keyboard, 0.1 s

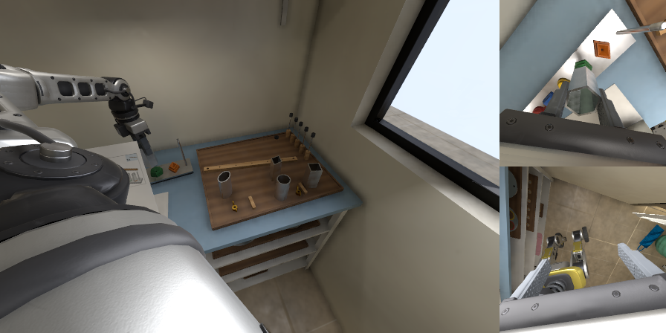R 293 133 -70, 0 100 0, 73 0 -68, 110. L -378 396 509, 0 100 0, 80 0 -60, 44. Base. Head 43 44. Camera 539, 0 69 72, 100 0 0

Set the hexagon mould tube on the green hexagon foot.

L> f1 x11
